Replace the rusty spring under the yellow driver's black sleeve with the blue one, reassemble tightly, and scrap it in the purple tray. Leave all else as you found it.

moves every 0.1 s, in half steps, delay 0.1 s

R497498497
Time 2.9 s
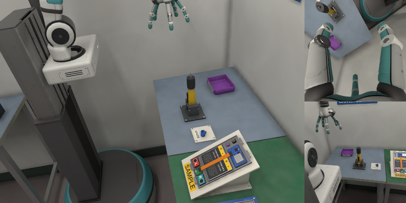C536 R506596528500600500489500599158t500410647i585472647m553573647r447573647l415472647e415495501

R497498497500528500500t500504500i496501500m498497500r502497500l504501500
R497498497500570500500t500507500i493502500m496494500r504494500l507502500
R498498499500594500500t500510500i491503500m494492500r506492500l509503500
R498498499500600500500t500510500i491503500m494492500r506492500l509503500
R499498496500600500500t500508500i490503500m494492500r506492500l510503500
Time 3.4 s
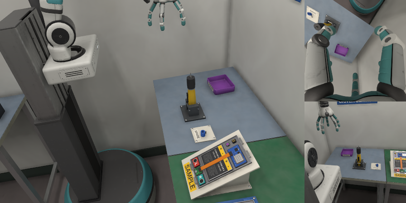C536 R506596528500600500542500591145t500419647i577475647m547565647r453565647l423475647e415495501

R499498496500602500500t500506500i490503500m494492500r506492500l510503500
R497498497500602500500t500505500i490504500m494491500r506491500l510504500
R497498497499602498500t500506500i490504500m494491500r506491500l510504500
R497498497499602498500t500507500i490504500m494491500r506491500l510504500
R498498499502600499500t500507500i490503500m493491500r507491500l510503500
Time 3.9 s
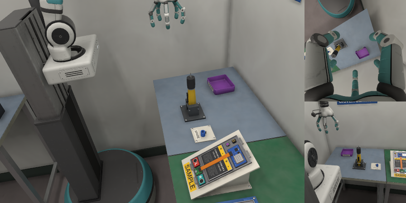C536 R506596528500600499599500516117t500430647i562480647m538552647r462552647l438480647e415495501

R498498499502600499500t500508500i489503500m493491500r507491500l511503500
R499498496500602500500t500508500i489503500m493491500r507491500l511503500
R499498496500602500500t500509500i489504500m493491500r507491500l511504500
R497498497500600500500t500508500i494502500m496495500r504495500l506502500
R500498485500584500500t500509500i495502500m497496500r503496500l505502500
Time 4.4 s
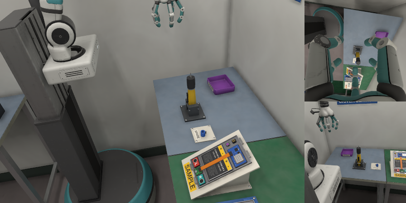C536 R506596528500600500569500428086t500443647i546485647m528539647r472539647l454485647e415495501

R506498469500558500500t500510500i496501500m498496500r503496500l504501500
R513498451500542500500i499500499m499499499r501499499l501500499
R517498435499538498500t500509498i486504496m491488496r509488496l514505496
R521498426499538498500t500502500i498500500m499499500r501499500l502501500
R522498421500538500500t500503499i498501500m499498500r501498500l502501500
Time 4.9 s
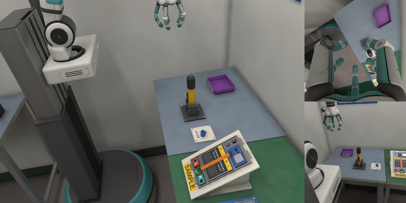C536 R510596516500600500524500403064t500456646i537488645m522531645r478531645l463488645e416495499

R522500421500538500500t500500501i505499501m503504501r497504501l495498501
R522502423500538500500
R521508426499536498500
R521514426499536498500
R519524428500538500500
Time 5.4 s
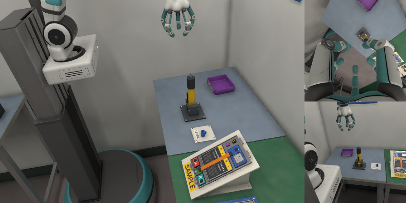C536 R516597495500600500488500401069t500457647i541487646m525534646r475534646l459487646e421496495

R518532431498538501500
R516544439498538499500
R513554449499538498500
R509562458500536500500
R507568467500536500500
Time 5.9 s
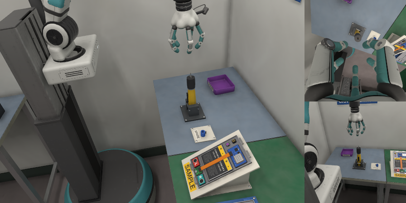C536 R521609479500600500453500412069t500457647i541487646m525534646r475534646l459487646e430500490

R504568478499538498500
R501562487499538498500
R498548494498532501500
R499536496498526501500
R499522498499518498500
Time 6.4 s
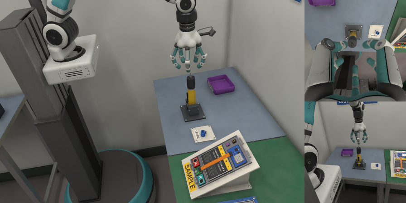C536 R523626474499600500426499433069t500457647i541487646m525534646r475534646l459487646e439505487

R498512499499510498500
hold
hold
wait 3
R496498499
hold
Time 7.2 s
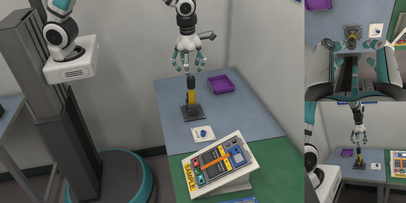C536 R523629474500600499422500438069t500457647i541487646m525534646r475534646l459487646e441506487

hold
R498500501502502499500
R500510508502508499500
R502522514500518500500t500503499i499500500m500499500r500499500l501500500
R502532514500526500500t500506499i496501500m498497500r502497500l504501500
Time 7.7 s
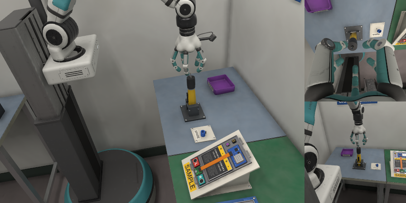C536 R523630475500600500419500441069t500457647i541487646m525534646r475534646l459487646e441506487

R501538510500532500500t500506500
R499540504500536500500t500504500i496501500m498497500r502497500l504501500
R498542501500536500500t500504500i496501500m498497500r502497500l504501500
R498542499500536500500t500505500i496501500m498497500r502497500l504501500
R498540499500534500500i496501500m498497500r502497500l504502500
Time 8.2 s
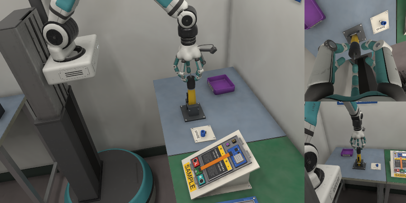C536 R523642477500600500405500470058t500465646i535488646m522530646r478530646l465488646e447511487

R499532498499528498500t500505500i496501500m498497500r502497500l504502500
R498522499499522498500t500505500i496501500m498497500r502497500l504502500
R498510499500512500500t500505500i496501500m498497500r502497500l504501500
Rt500505500i496501500m498497500r502497500l504501500
Rt500505500i496501500m498497500r502497500l504501500
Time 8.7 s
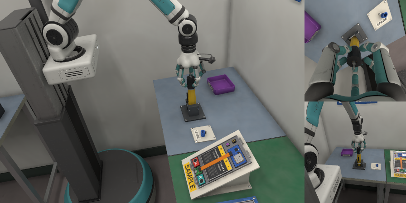C536 R523649477500600500401500490046t500472647i530490646m519526646r481526646l470490646e451514487

Rt500499500i496502501m498497501r502497501l504501501
Ri496502500m498497500r502497500l504501500
Rt500499499i496502500m497497500r503496500l504502500
Ri495502500m497496500r503496500l505502500
Ri495501500m497496500r503496500l500501500
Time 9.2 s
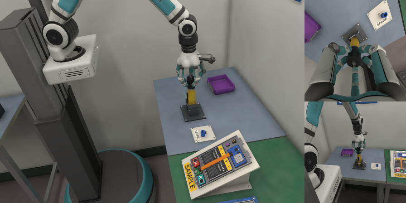C536 R523648477500600500401500490039t500472647i524492647m516522646r484522646l475492647e451514487

Ri495501500m497496500r503496500l500500499
R498500499i500500499m497496500r503496500
Ri500500499m497496500r501500500
Rm497496500
R498500501t500505498i490503496m495493496r506492496l508503497
Rt500516493i476508487m487482486r515479486l522508488
Rt500521489i470510481m482476480r518474480l529510482
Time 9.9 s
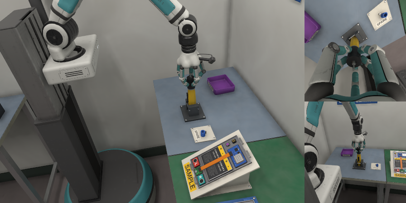C536 R523649477500600500401500490031t500472646i522493646m512516647r487518647l475492646e452514487

Rt500523487i468511478m481475477r519472477l531510479
Rt500525485i466511474m479473474r520470473l534511476
Rt500527483i463512470m478470470r522467469l537512472
Rt500514493i479507488m487483488r512481488l521507489
Rt500499500i500500501m500500501r500500501l500500501
Ri501500500l499500500
Rt500499500m500500499r500500499
Ri500500499m500500499r500500499l500500499
Rt500499500i500500499m500501499r499500499l499500499
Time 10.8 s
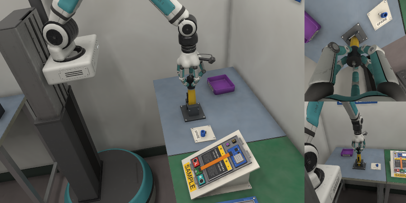C536 R523649477500600500401500490032t500472646i523493647m513517647r488519647l475492646e452514487

Rt500498499i502499499m501502499r498502499l497499499
Rt500497500l498499500
Rt500499500
Rt500501500
Rt500502500i501500500m501501500
R499498498t500501501i503499501m503504501r497503501
Rt500500501i503499501m503505501
